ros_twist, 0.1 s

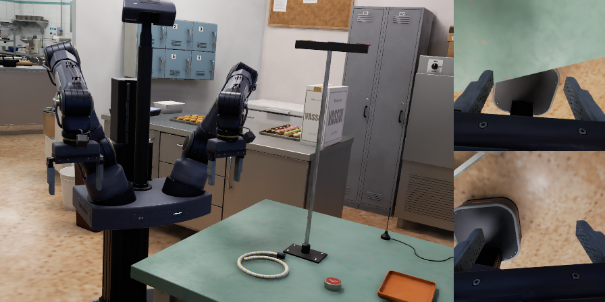R 395 -355 175, 0 0 -100, 0 -100 0, 110. L 474 56 185, 0 0 -100, 10 -99 0, 85. Base. Camera 1590 -666 564, -82 53 -22, 53 85 8

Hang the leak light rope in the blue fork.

right_twist: {linear: {x: 0.000, y: 0.000, z: 0.000}, angular: {x: 0.00, y: 0.00, z: 0.00}}
right_gripper: {position: 0.110}
left_twist: {linear: {x: 0.211, y: 0.094, z: -0.044}, angular: {x: 0.01, y: -0.03, z: 0.86}}
left_gripper: {position: 0.052}
cmd_vel: {linear: {x: 0.000, y: 0.000}, angular: {z: 0.00}}
